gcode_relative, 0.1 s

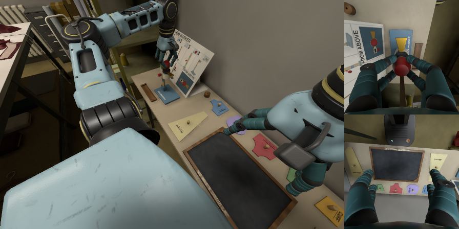R 284 24 340, 0 0 -100, 0 100 0, 112, tips 19 -66 131, 19 66 131, -19 66 131, -19 -66 131. L 405 552 235, -1 5 -100, -100 5 1, 17, tips 19 16 130, 19 -17 130, -19 -17 130, -19 17 130. Base. Camera 96 63 561, 34 49 -80, 82 -58 0

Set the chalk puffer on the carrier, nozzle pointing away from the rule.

T2 G91 G1 X0.3 Y-0.6 Z-1.0 A0.0 B0.0 C0.0 S2.0
T2 M100 (thumb) -0.5 0.8 1.0
T2 M100 (index) 1.0 -0.1 1.0
T2 M100 (middle) 1.0 -0.7 1.4
T2 M100 (ring) 1.0 -0.4 0.1
